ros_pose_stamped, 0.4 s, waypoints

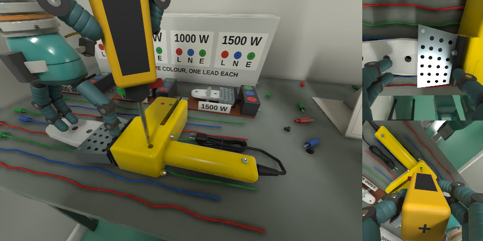R 323 103 239, -1 3 -100, -77 64 3, 36, tips 0 -26 144, 12 29 146, -12 25 147. L 338 232 75, 0 -3 -100, -2 -100 3, 89, tips 0 54 146, 12 -53 147, -12 -52 147. Base. Head 14 40. Camera 190 20 247, 75 18 -64, 23 -97 0
right_pose: {position: {x: 0.3228, y: 0.1033, z: 0.2393}, orientation: {x: -0.427, y: 0.904, z: 0.014, w: 0.000}}
right_gripper: {position: 0.0359}
right_thumb: {thumb_x: 0.0000, thumb_y: -0.0263, thumb_z: 0.1440}
right_index: {index_x: 0.0115, index_y: 0.0290, index_z: 0.1459}
right_middle: {middle_x: -0.0115, middle_y: 0.0245, middle_z: 0.1466}
left_pose: {position: {x: 0.3384, y: 0.2321, z: 0.0747}, orientation: {x: 1.000, y: -0.011, z: -0.001, w: 0.017}}
left_gripper: {position: 0.0895}
left_thumb: {thumb_x: 0.0000, thumb_y: 0.0540, thumb_z: 0.1456}
left_index: {index_x: 0.0115, index_y: -0.0526, index_z: 0.1467}
left_middle: {middle_x: -0.0115, middle_y: -0.0525, middle_z: 0.1466}
base: {forward: 0.0000, left: 0.0000, turn_left: 0.000}
head: {pan: 0.237, tilt: 0.697}

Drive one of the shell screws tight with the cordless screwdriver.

right_pose: {position: {x: 0.3232, y: 0.1034, z: 0.2401}, orientation: {x: -0.427, y: 0.904, z: 0.014, w: 0.000}}
right_gripper: {position: 0.0209}
right_thumb: {thumb_x: 0.0000, thumb_y: 0.0128, thumb_z: 0.1240}
right_index: {index_x: 0.0115, index_y: -0.0069, index_z: 0.1309}
right_middle: {middle_x: -0.0115, middle_y: -0.0091, middle_z: 0.1315}
left_pose: {position: {x: 0.3357, y: 0.2342, z: 0.0632}, orientation: {x: 1.000, y: -0.010, z: -0.002, w: 0.010}}
left_gripper: {position: 0.0897}
left_thumb: {thumb_x: 0.0000, thumb_y: 0.0544, thumb_z: 0.1460}
left_index: {index_x: 0.0115, index_y: -0.0529, index_z: 0.1467}
left_middle: {middle_x: -0.0115, middle_y: -0.0529, middle_z: 0.1466}
base: {forward: 0.0000, left: -0.0001, turn_left: 0.000}
